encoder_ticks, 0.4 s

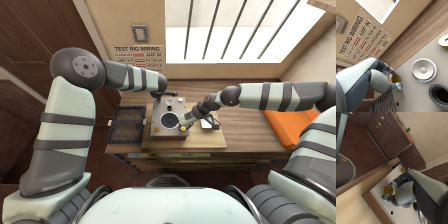R joints 122 41 49 121 25 -23 -103, 379 -81 124, 0 0 -100, -16 99 0, 13, tips 12 23 104, 12 60 106, 6 37 53, -8 35 47. L joints 123 -2 42 91 51 3 13, 574 56 126, -1 2 -100, -98 -22 0, 15, tips 12 -20 104, 14 -58 106, 5 -38 53, -9 -36 47. Torso joints 753. Base. Head 0 55. Camera 126 -2 635, 57 0 -82, 0 -100 0
3434,2510,2607,3424,2335,1783,872,13,12,23,104,12,60,106,6,37,53,-8,35,47,3453,2030,2528,3084,2623,2084,2190,15,12,-20,104,14,-58,106,5,-38,53,-9,-36,47,753,0,0,2048,2049,2674

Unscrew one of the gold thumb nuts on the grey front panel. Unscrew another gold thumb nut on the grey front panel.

3462,2534,2630,3613,2414,2217,1402,15,12,21,104,12,59,106,6,37,52,-8,36,48,3463,2194,2436,3125,2230,2026,1612,17,12,-18,105,14,-59,106,5,-37,58,-9,-35,51,753,0,0,2048,2049,2673
